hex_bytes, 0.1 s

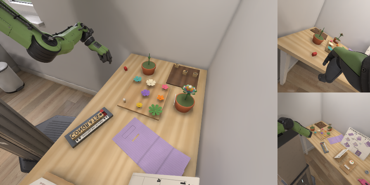R -211 489 718, 10 99 2, 91 -8 -42, 20, tips 15 23 124, 15 71 125, 6 43 74, -10 40 66. Base. Camera 565, 0 74 67, 100 1 0

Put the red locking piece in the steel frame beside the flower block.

82C8398217FA82C85DCBB800800800800800800800800800800800800800800800
